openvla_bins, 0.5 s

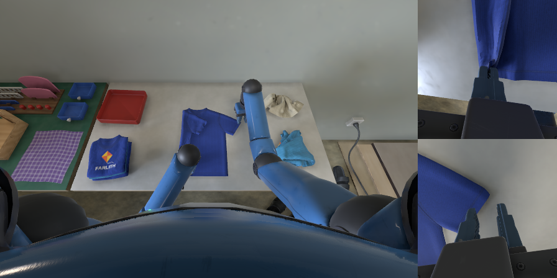R 171 -97 884, 0 47 88, 98 -17 9, 28. L -126 133 762, -27 36 89, 92 38 13, 2. Base. Camera 784, 0 -47 -88

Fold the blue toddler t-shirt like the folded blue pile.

128 128 128 128 128 128 75 147 137 130 137 113 174 0 128 128 128
